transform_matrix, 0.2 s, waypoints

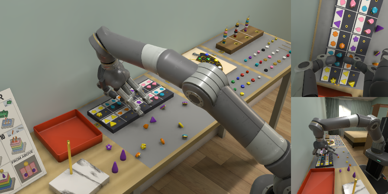R 710 -191 47, -8 -23 -97, -98 20 3, 19, tips 0 -22 158, 30 124 157, 0 21 160, -30 124 157. Base. Camera 217 899 939, 27 -76 -59, -93 -36 5
matrix: -0.190 -0.978 -0.080 0.710 -0.952 0.204 -0.230 -0.191 0.242 0.032 -0.970 0.047; gripper: 0.019; thumb: 0.000 -0.022 0.158; index: 0.030 0.124 0.157; middle: 0.000 0.021 0.160; ring: -0.030 0.124 0.157
base: 0.000 0.000 0.000

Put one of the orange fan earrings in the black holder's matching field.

matrix: -0.190 -0.979 -0.080 0.710 -0.952 0.203 -0.231 -0.192 0.242 0.032 -0.970 0.034; gripper: 0.020
